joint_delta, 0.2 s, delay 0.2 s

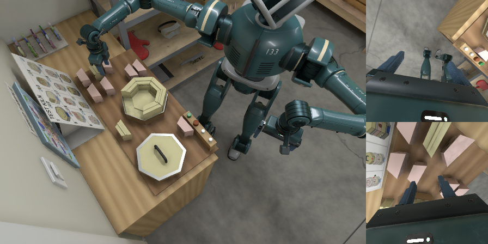R joints 73 95 -78 82 -88 86 -121, 332 -622 945, 0 1 -100, -95 -31 0, 55. L joints 105 53 -85 118 -74 101 -113, 380 201 1076, 0 0 -100, 0 -100 0, 110. Torso joints 395. Base. Camera 831 69 1872, -41 -21 -89, -48 88 2

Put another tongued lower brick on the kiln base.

R457435479260530444680500 L500500500500500500500500 B500500500
